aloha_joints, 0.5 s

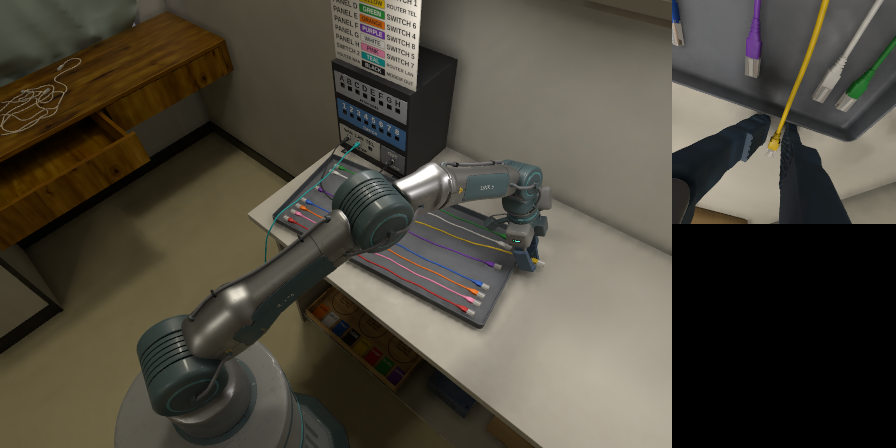R joints 16 64 52 -21 56 71, 764 -283 781, 9 -34 -94, 97 24 0, 19. Torso joints 73. Base. Camera 61 -424 1681, 40 50 -77, 70 -71 -9
[0.273, 1.110, 0.909, -0.374, 0.969, 1.246, 0.21, 0.073, 0.000, 0.000, 0.000]

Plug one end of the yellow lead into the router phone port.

[0.258, 1.104, 0.937, -0.434, 0.957, 1.337, 0.00, 0.073, 0.000, 0.000, 0.000]
